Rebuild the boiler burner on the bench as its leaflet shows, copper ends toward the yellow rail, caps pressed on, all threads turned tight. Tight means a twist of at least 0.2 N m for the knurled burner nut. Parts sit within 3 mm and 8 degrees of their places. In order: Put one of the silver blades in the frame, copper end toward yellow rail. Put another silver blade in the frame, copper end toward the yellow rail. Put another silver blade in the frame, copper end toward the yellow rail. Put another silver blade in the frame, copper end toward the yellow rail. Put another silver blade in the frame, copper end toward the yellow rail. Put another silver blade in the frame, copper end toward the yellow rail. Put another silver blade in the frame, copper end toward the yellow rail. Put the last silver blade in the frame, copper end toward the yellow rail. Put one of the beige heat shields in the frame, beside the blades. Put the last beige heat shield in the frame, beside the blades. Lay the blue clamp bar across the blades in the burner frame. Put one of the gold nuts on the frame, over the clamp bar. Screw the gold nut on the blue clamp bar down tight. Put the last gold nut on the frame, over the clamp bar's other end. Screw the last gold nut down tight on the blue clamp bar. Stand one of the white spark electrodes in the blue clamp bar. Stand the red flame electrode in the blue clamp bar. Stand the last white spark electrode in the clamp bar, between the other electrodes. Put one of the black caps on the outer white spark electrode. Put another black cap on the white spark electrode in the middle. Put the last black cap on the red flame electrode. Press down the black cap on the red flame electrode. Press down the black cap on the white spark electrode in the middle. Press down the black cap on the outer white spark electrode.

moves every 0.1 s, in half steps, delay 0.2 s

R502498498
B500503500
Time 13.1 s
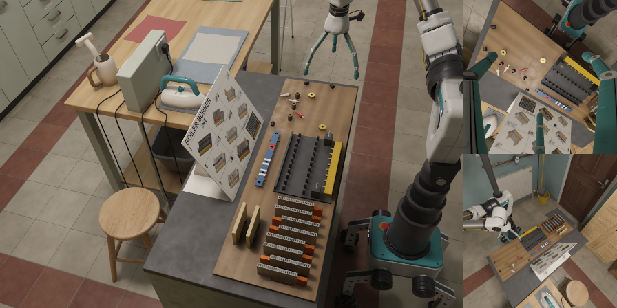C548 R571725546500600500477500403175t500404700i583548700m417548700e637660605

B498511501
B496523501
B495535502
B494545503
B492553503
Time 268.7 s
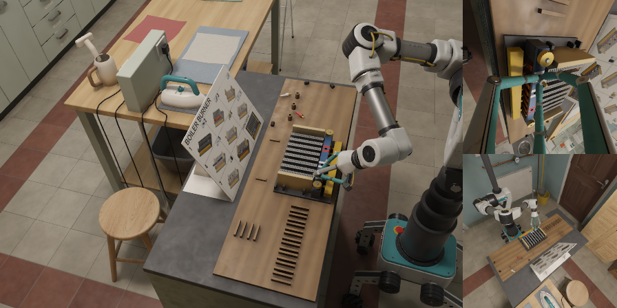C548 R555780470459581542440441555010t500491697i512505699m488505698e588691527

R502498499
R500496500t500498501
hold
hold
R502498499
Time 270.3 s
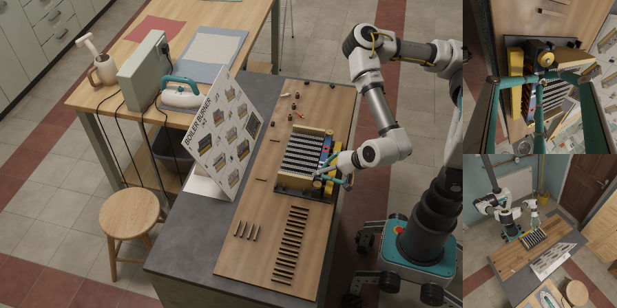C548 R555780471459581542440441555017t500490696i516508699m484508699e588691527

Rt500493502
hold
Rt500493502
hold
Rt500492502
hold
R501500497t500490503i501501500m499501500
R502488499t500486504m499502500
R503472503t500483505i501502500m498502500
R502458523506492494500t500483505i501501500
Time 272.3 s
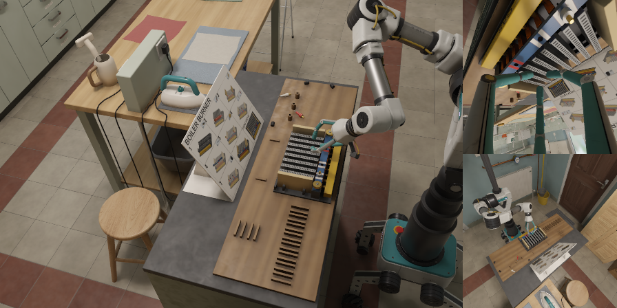C548 R554771502458579546410458490030t500478700i519511700m482511700e597681555

R498496582543434459500
R497494580543434459500
R495494580542434457500e540478552
R494494579544434457500e540476545
R494494579544434457500e541476543
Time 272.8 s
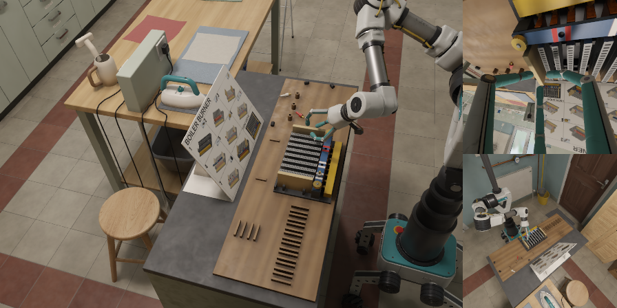C548 R554770520458577549421496439030t500478700i519511700m482511700e605677567

R494494577543434455500e540480541
R492494579541436455500e541484543
R492496579541438455500e541484543
R493496581541438455500e542484540
R494498583541438455500e543486538
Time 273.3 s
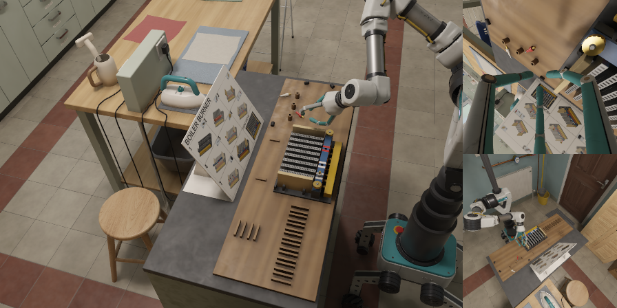C548 R552769538458574552464539415030t500478700i519511700m482511700e614672576

R493502586541440455500e541504549
R492522579538444459500e528546564
R493544569535448462500e514586574
R495566546530456466500e496600561
R498576524526464472500e482600538
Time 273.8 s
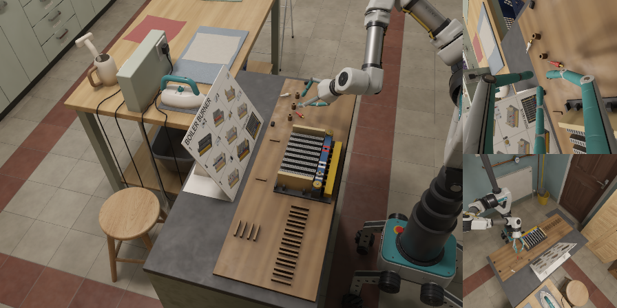C548 R550771556458572555518566427030t500478700i519511700m482511700e621676587

R500568506519476482500e478586521
R501554497e485566516
R501534497
hold
hold
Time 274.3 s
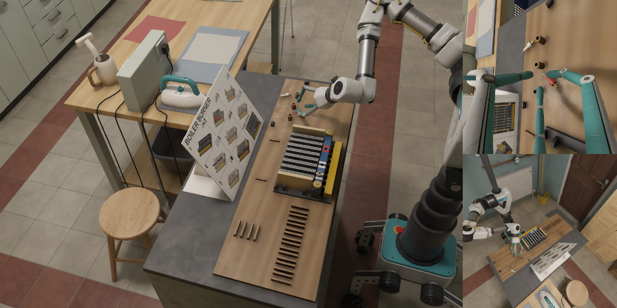C548 R549784561458571557542571443030t500478700i519511700m482511700e617691592

hold
hold
hold
hold
R500512494
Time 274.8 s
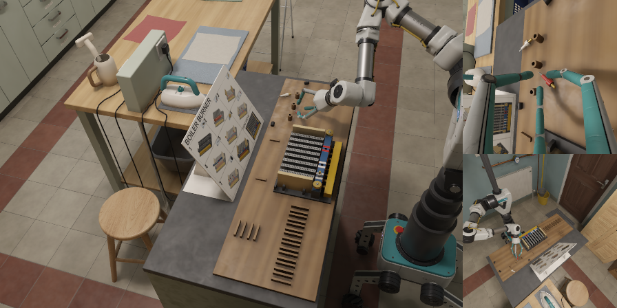C548 R549787562458570557542571444030t500478700i519511700m482511700e617693592

R499526492
R499538492500502500500
R500536494
R501524496
R501512497
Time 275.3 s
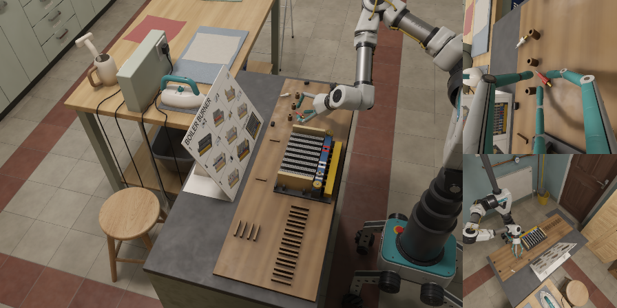C548 R549792561459571557542571443030t500478700i519511700m482511700e614697591

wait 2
Rm499501500
hold
Rt500506500i495498500m505497500
Rt500511500i491495500m510495500
Rt500503499i496498499m505498499
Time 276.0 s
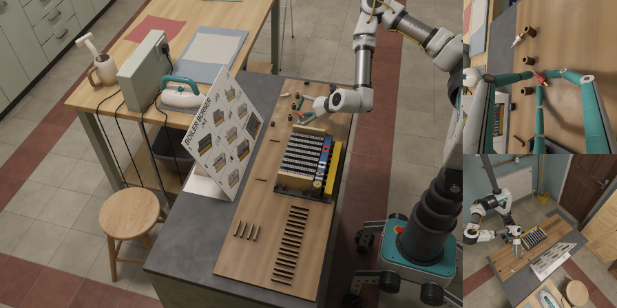C548 R549794561458571557542571443027t500480700i518510699m482509700e614698591

Rt500507498i491495497m510495497
Rt500507497i488494495m512494495
hold
hold
hold
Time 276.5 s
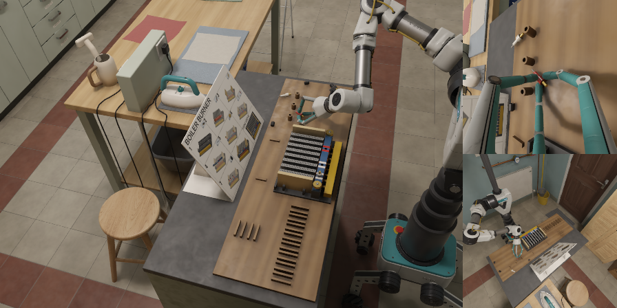C548 R549794561459571557542571443010t500490698i512505698m488504699e614698591

Ri488496496m512496496
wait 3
R501490497
R501476497m512497496
R501454497497504503500
R501430497494510506500
R501414497486520516500e533460516
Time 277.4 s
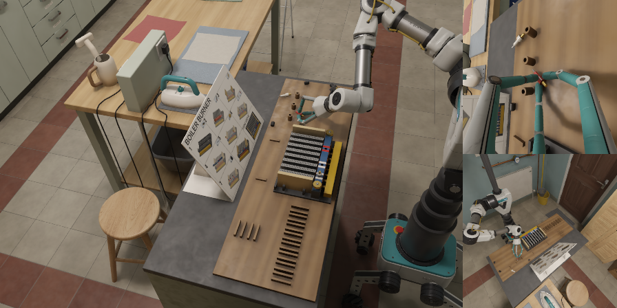C548 R549792561459571557542571443010t500491697i512505698m489504699e615697591

R501406497477534525500
R502406495470544534500
R503410490464552541500
R506422476462556543500i488497496
R510434462461560544500
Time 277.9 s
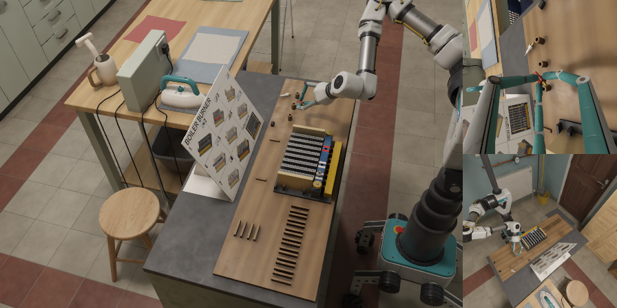C548 R549774560459572555517566427010t500491697i512505698m489504699e622690595

R515452448461562544500e490498491
R516470439461562544500e482498485
R519484434461562544500
R518492432459564545500e474494475
R521496433458566543500i487497496e477482472
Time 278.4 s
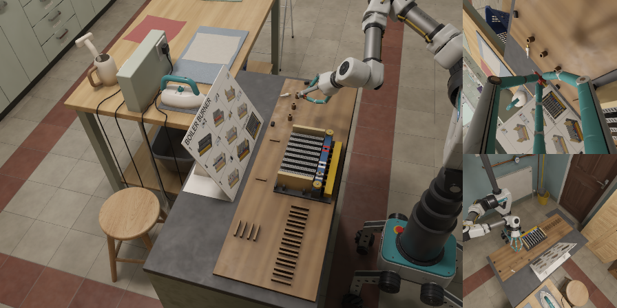C548 R552763551459575552462538415010t500491697i512505698m489504699e620689593

R519498434458566543500m513498496e475488471
R520498433457566541500e478482468
R519498434457566541500t500502499e480478467
R519496436457566541500e481478466
R520496433457566541500
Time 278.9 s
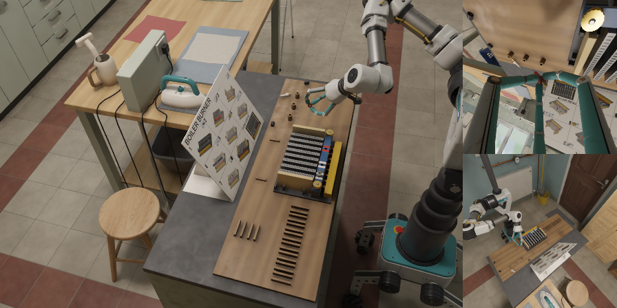C548 R555763537459577548420495440010t500491697i512505698m489505699e614685585

R520498431457566539500t500502500e478486463
R520498431456568537500e480478456
R521498429458568536500e479476452
R522496426460566536500
R523498424461564533500
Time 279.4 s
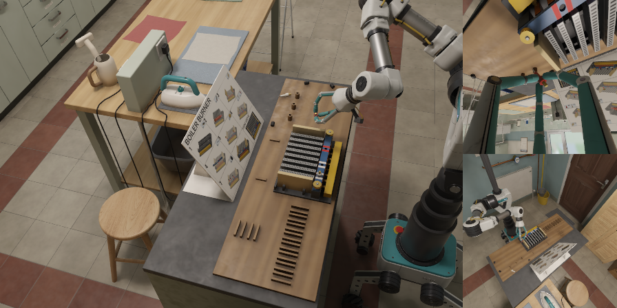C548 R559763523459580544410458491010t500491698i512505698m489505699e609680575

R523500422462560531500
R522508424465556527500
R521520429471548525500
R516530445479536518500m513498495
R511536464487522511500
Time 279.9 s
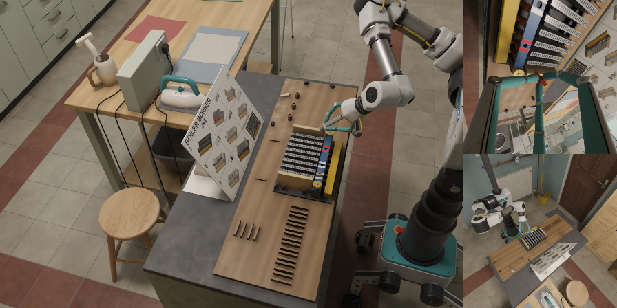C548 R564764507459582541430443543010t500491698i512505698m489505699e601681564

R505530483
R502518493496504501500
Ri486497496
R503500497
hold
